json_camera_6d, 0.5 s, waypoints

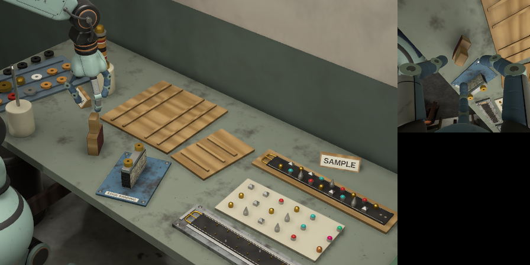R -284 -88 1784, 2 82 57, 99 5 -11, 65, tips 0 -40 146, 35 20 146, -35 20 146. Base. Camera 1133, 2 -81 -58
{"arm": {"position": [-0.284, -0.088, 1.784], "rotation": [0.124, -0.572, 0.811, 0.992, 0.053, -0.114], "gripper": 0.065, "thumb": [0.000, -0.040, 0.146], "index": [0.035, 0.020, 0.146], "middle": [-0.035, 0.020, 0.146]}, "base": [0.000, 0.000, 0.000]}

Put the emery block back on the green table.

{"arm": {"position": [-0.274, -0.116, 1.773], "rotation": [0.123, -0.566, 0.815, 0.992, 0.088, -0.088], "gripper": 0.066, "thumb": [0.000, -0.041, 0.146], "index": [0.036, 0.021, 0.146], "middle": [-0.035, 0.020, 0.146]}, "base": [0.000, 0.000, 0.000]}
